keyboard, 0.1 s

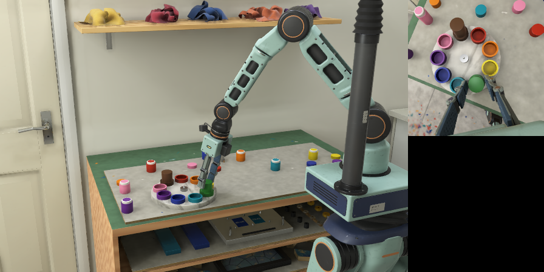R 8 664 1496, -23 96 16, 57 0 82, 48. Base. Camera 1607, 0 32 95, 100 0 0

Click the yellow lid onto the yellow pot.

> r1 z7
